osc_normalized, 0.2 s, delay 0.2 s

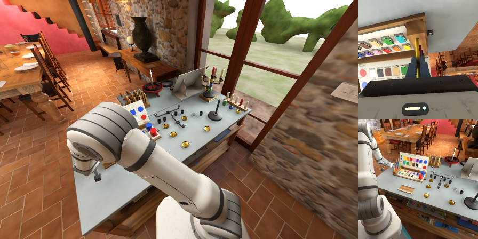R 434 535 121, 66 27 -71, -37 93 1, 8. Base. Camera 5 138 745, 72 -11 -68, -15 -99 0

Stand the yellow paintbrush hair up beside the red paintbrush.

[0.000, 0.000, -0.084, 0.000, 0.000, 0.000, 1.00, 0.000, 0.000, 0.000]
